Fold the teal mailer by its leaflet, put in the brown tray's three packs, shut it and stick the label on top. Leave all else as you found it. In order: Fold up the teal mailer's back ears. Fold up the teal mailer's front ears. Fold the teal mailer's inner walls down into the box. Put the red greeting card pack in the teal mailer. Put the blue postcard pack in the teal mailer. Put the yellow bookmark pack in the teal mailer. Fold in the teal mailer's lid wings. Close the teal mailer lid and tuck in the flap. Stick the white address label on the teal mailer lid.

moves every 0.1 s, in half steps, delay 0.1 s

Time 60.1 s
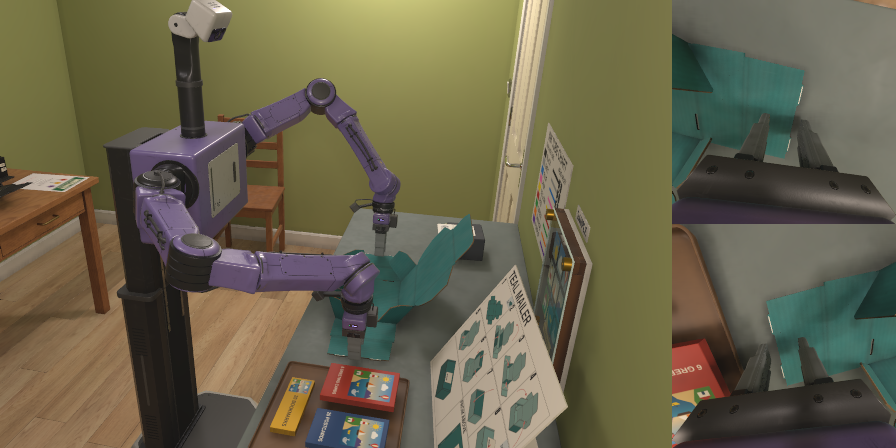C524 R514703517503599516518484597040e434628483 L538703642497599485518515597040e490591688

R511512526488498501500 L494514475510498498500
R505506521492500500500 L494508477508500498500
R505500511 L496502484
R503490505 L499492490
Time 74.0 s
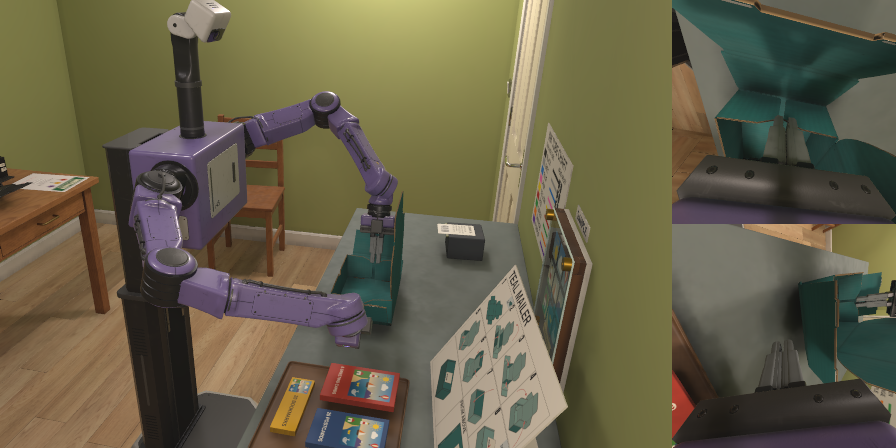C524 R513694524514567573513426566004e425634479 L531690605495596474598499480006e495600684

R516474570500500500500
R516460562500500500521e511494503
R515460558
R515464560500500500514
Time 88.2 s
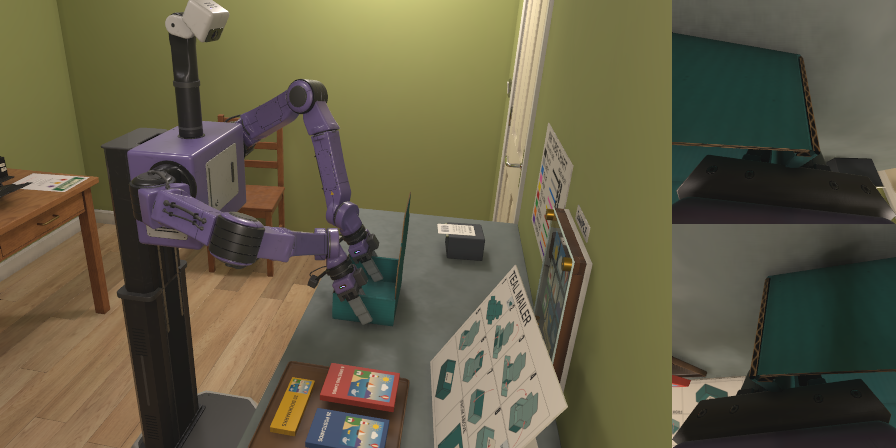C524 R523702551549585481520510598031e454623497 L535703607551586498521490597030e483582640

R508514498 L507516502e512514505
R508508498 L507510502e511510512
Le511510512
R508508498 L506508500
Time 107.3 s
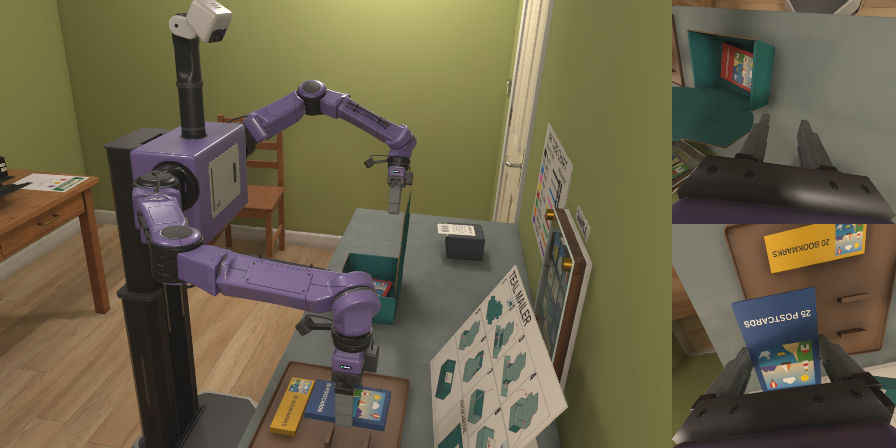C524 R507682449500600500523500597089e428623479 L545666636491590458519543588040e483595705

hold
hold
R499498502
L500498500
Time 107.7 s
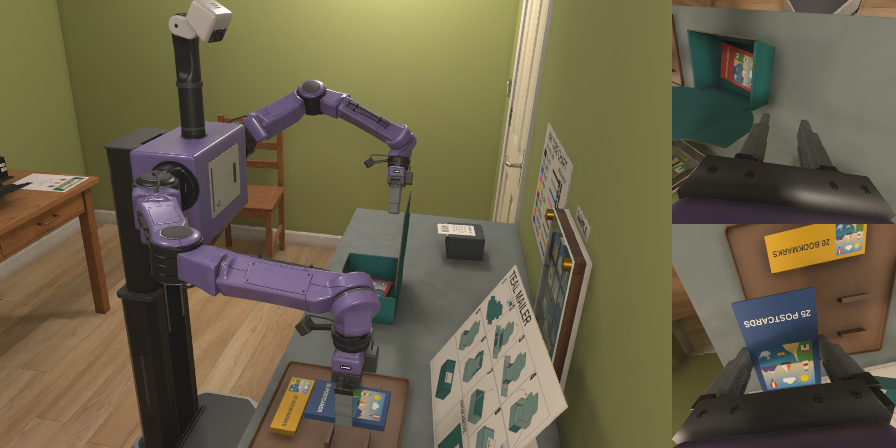C524 R507682449500600500523500597089e428623479 L545666637491591458519542588040e483595705

hold
hold
L499500502
hold
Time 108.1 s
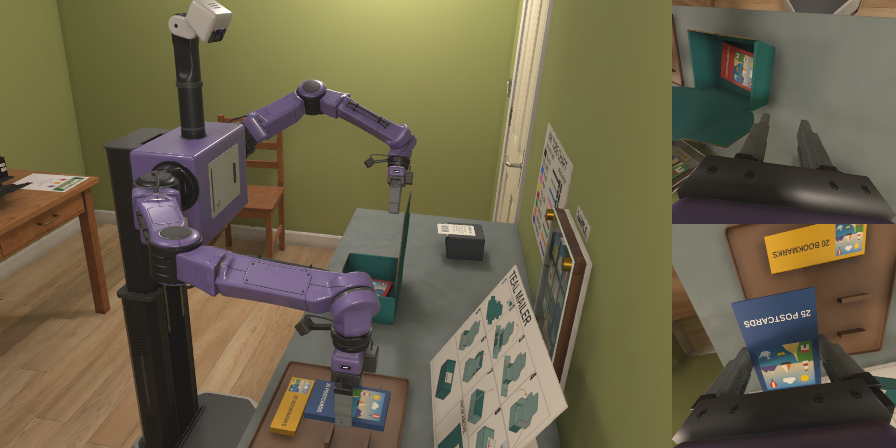C524 R506682449500600500523500597089e428623479 L546666637491591459519542589040e483595705

R500498500
R503496528500484500500e491504498
R508494581500458500500e480506493 L500500500
R512490629500434500500e475502492
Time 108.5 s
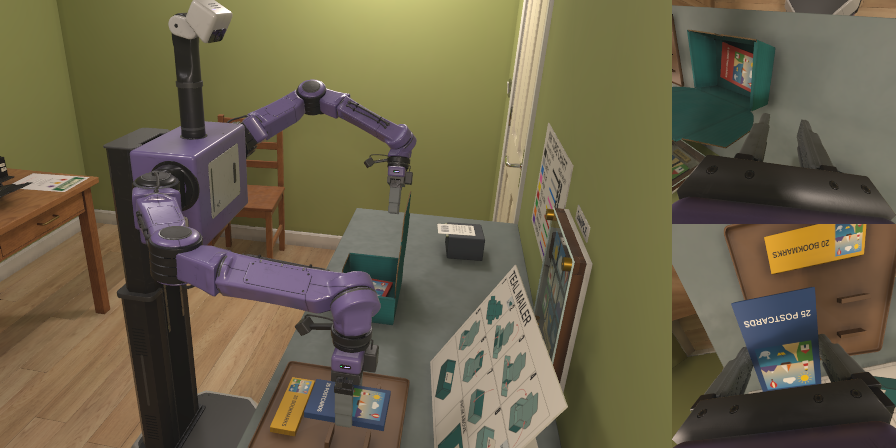C524 R507681450500600500522500598089e428623479 L545666637491591459519542589040e483595706

R513488658500420500500e484500494
R514486670500416502500
R515490672500414502500
R515490672500414502500e525502510
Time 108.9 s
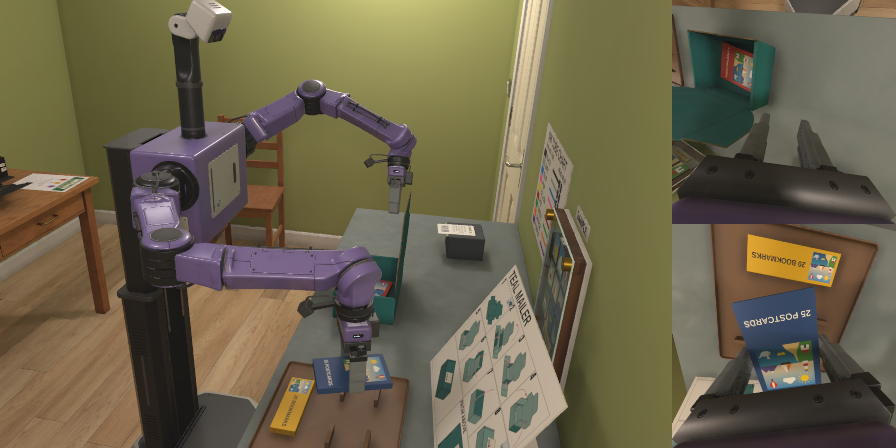C524 R509680472501600499482501598089e425623478 L545666637491591459519542588040e483595705

R516490669500412502500e537508515
R515490672500412502500
R515488672500412500500
R515490672502414500500e562504532
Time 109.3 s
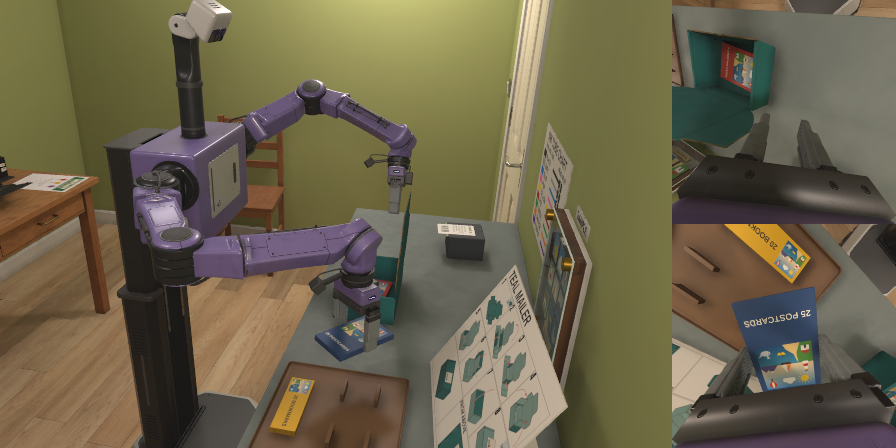C524 R511678500500600499437500578089e430623480 L545666637491591459519542589040e483594705

R516488669502416500500e570506540 Le500506502
R517492665502424501500e579510550
R520494660500438500500e583506559
R522496653500456500500e583502566
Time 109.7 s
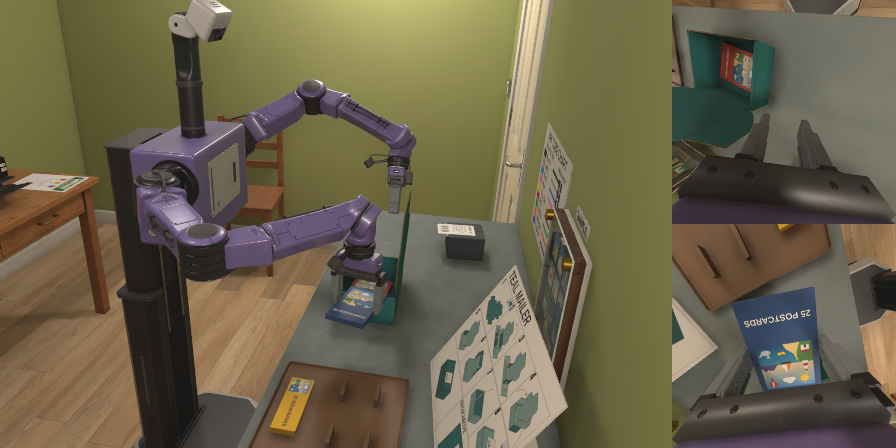C524 R514677528500600500409500541089e441624486 L545666637491591459519542589040e483595706

R525502648e580502573
R528504642e578500579
R529506639502496500500e573500585
R528508637e568498590
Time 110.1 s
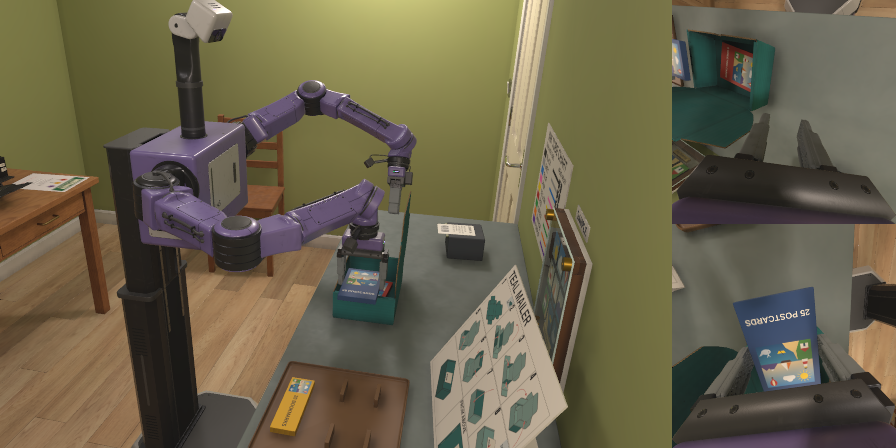C524 R518677552499600499402500522089e454625498 L545666637491591459519542589040e483595706

R528514633e561506594
R526528619
R523550599
R516576572
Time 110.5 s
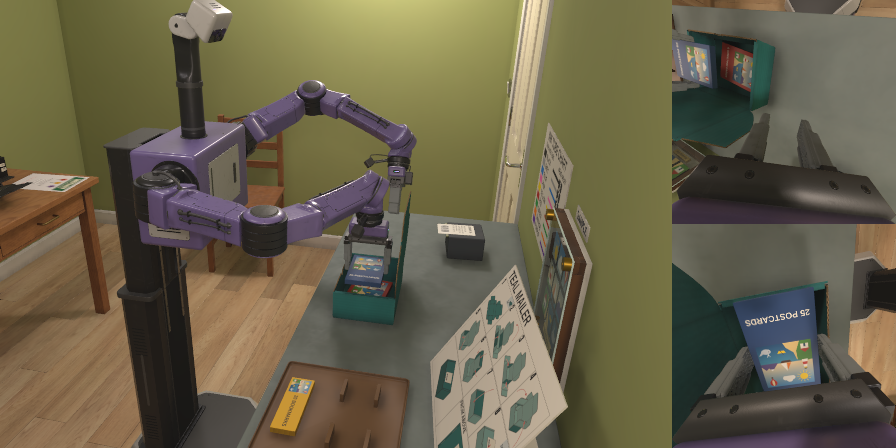C524 R522679574499600500402499521089e465625513 L546666637491591459519542589040e483595706

R512594547e511552543
R506596525e503556528
R503586512e498550517
R500562502e496536507
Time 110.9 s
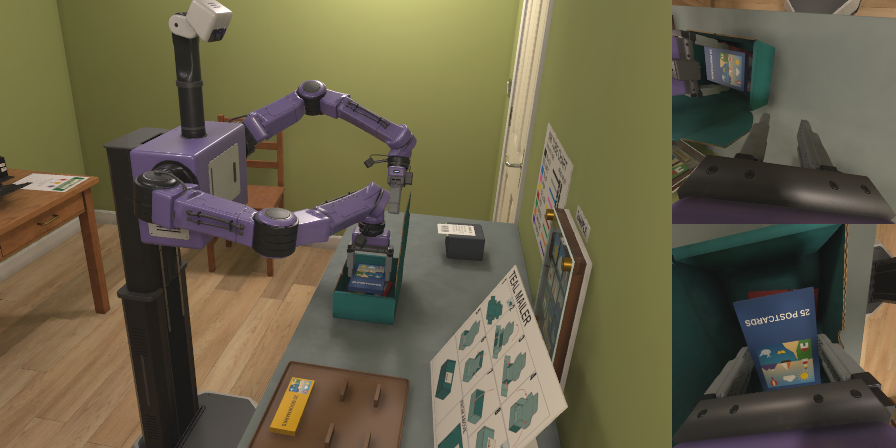C524 R525693584499600500402499521089e468632522 L545666637491591459519542589040e483595706

R500536500
R500516498500500498510
hold
hold
